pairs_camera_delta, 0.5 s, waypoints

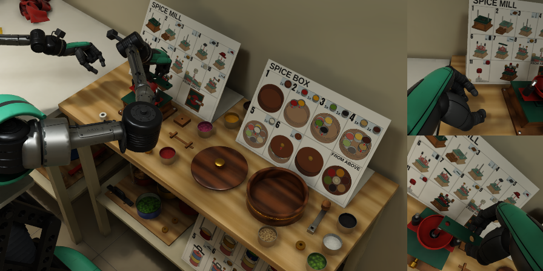R -158 -192 1602, -4 67 75, 65 -55 53, 20, tips 16 29 124, 23 64 125, 7 64 125, -10 42 56, -22 41 51. L -373 -243 1756, 60 73 32, -48 65 -59, 15, tips 15 -26 124, 15 -69 125, 7 -43 74, -10 -41 66, -21 -39 59. Base. Camera 1231, 0 -69 -72

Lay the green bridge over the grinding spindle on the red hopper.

R: position x=-41 y=-28 z=+35 rotation rx=+0.2 ry=+0.1 rz=-0.1 grip=-15 thumb thumb_x=+1 thumb_y=+11 thumb_z=-3 index index_x=-1 index_y=-5 index_z=-1 middle middle_x=+0 middle_y=-6 middle_z=-2 ring ring_x=+0 ring_y=+0 ring_z=+0 little little_x=+1 little_y=+0 little_z=+1 | L: position x=+0 y=+0 z=+0 grip=-1 thumb thumb_x=+0 thumb_y=+0 thumb_z=+0 index index_x=+0 index_y=+0 index_z=+0 middle middle_x=+0 middle_y=+0 middle_z=+0 ring ring_x=+0 ring_y=+0 ring_z=+0 little little_x=+0 little_y=+0 little_z=+0 | base forward=+0 left=+0 turn_left=+0.0
